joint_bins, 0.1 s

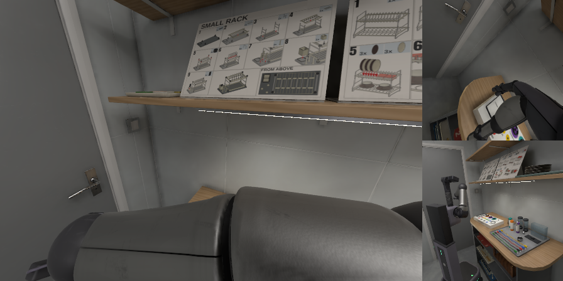R joints 163 -4 65 104 -57 -59 91, 356 160 1096, 0 0 -100, 100 0 0, 81, tips 13 -11 103, 20 89 104, 5 90 105, -8 33 56. Torso joints 735. Base. Head 0 20. Camera 142 0 1449, 94 0 -34, 0 -100 0

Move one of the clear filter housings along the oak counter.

120 133 120 125 119 129 125 255 128 129 128 128 126 128 128 127 128 128 128 128 128 128 128 128 128 128
